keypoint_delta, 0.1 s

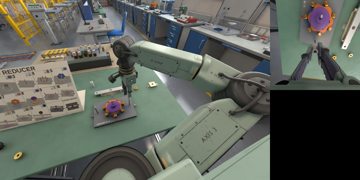R -36 388 351, 0 100 0, -46 0 89, 16. Base. Camera 520, 0 72 69, 100 0 0

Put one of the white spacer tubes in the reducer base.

R500504500497500506503500494 B500500500
